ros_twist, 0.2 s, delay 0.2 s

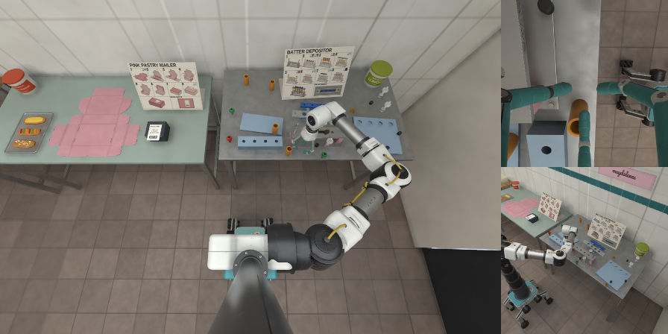R 540 -295 98, 0 0 -100, -87 49 1, 37, tips 0 -25 199, 21 12 199, -22 12 200. Base. Head 0 69. Camera 37 -9 1096, 36 0 -93, 0 -100 0

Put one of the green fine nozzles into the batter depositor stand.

twist: {linear: {x: -0.026, y: -0.200, z: -0.012}, angular: {x: 0.00, y: 0.00, z: 0.00}}
gripper: {position: 0.038}
thumb: {thumb_x: 0.000, thumb_y: 0.000, thumb_z: 0.000}
index: {index_x: 0.000, index_y: 0.000, index_z: 0.000}
middle: {middle_x: 0.000, middle_y: 0.000, middle_z: 0.000}
cmd_vel: {linear: {x: 0.000, y: 0.000}, angular: {z: 0.00}}
head: {pan: 0.00, tilt: 0.00}
